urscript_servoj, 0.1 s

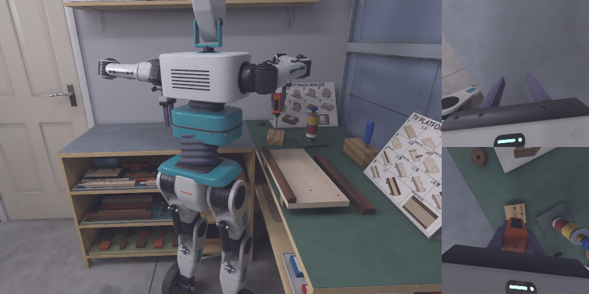R joints 92 13 -88 51 -89 94 39, 601 -120 181, -1 0 -100, -2 -100 0, 42. L joints 68 97 -81 127 84 -78 -44, 296 420 97, 0 0 -100, 96 27 0, 60. Torso joints 387. Base. Camera -895 -595 542, 81 46 -36, 49 -87 -2
servoj([1.6098, 0.2200, -1.5432, 0.8841, -1.5554, 1.6325, 0.6810]) # right
rq_move(172) # right
servoj([1.1875, 1.6922, -1.4222, 2.2105, 1.4682, -1.3593, -0.7610]) # left
rq_move(135) # left
set_torso([0.387])
set_base([0.000, 0.000, 0.0000])

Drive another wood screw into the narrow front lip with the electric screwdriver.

servoj([1.6028, 0.2197, -1.5457, 0.8842, -1.5576, 1.6271, 0.6812]) # right
rq_move(192) # right
servoj([1.1874, 1.6896, -1.4220, 2.2085, 1.4681, -1.3604, -0.7605]) # left
